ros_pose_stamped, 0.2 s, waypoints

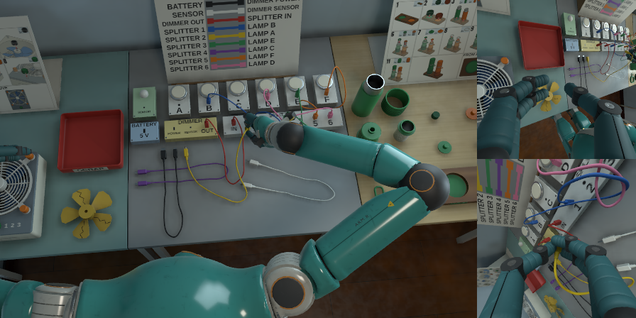R 521 -200 147, 53 34 -78, -62 -48 -62, 0, tips 0 -9 144, 12 1 143, -12 12 147. L 438 361 278, 32 -47 -82, -17 -88 44, 22, tips 0 20 145, 12 -19 147, -12 -19 146. Base. Camera -19 -120 1270, 37 -3 -93, -8 -100 0
right_pose: {position: {x: 0.5208, y: -0.1998, z: 0.1472}, orientation: {x: -0.844, y: 0.423, z: -0.169, w: 0.284}}
right_gripper: {position: 0.0000}
right_thumb: {thumb_x: 0.0000, thumb_y: -0.0086, thumb_z: 0.1443}
right_index: {index_x: 0.0115, index_y: 0.0006, index_z: 0.1432}
right_middle: {middle_x: -0.0115, middle_y: 0.0124, middle_z: 0.1471}
left_pose: {position: {x: 0.4380, y: 0.3610, z: 0.2776}, orientation: {x: 0.953, y: -0.044, z: 0.178, w: 0.240}}
left_gripper: {position: 0.0216}
left_thumb: {thumb_x: 0.0000, thumb_y: 0.0200, thumb_z: 0.1454}
left_index: {index_x: 0.0115, index_y: -0.0186, index_z: 0.1466}
left_middle: {middle_x: -0.0115, middle_y: -0.0188, middle_z: 0.1464}
base: {forward: 0.0000, left: 0.0000, turn_left: 0.000}

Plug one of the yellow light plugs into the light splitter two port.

right_pose: {position: {x: 0.5350, y: -0.2246, z: 0.1480}, orientation: {x: -0.788, y: 0.530, z: -0.085, w: 0.303}}
right_thumb: {thumb_x: 0.0000, thumb_y: -0.0011, thumb_z: 0.1411}
right_index: {index_x: 0.0115, index_y: -0.0003, index_z: 0.1427}
right_middle: {middle_x: -0.0115, middle_y: -0.0004, middle_z: 0.1421}
left_pose: {position: {x: 0.4381, y: 0.3609, z: 0.2774}, orientation: {x: 0.953, y: -0.044, z: 0.178, w: 0.240}}
left_gripper: {position: 0.0215}
left_thumb: {thumb_x: 0.0000, thumb_y: 0.0199, thumb_z: 0.1454}
left_index: {index_x: 0.0115, index_y: -0.0183, index_z: 0.1474}
left_middle: {middle_x: -0.0115, middle_y: -0.0190, middle_z: 0.1462}
base: {forward: 0.0000, left: -0.0001, turn_left: 0.000}
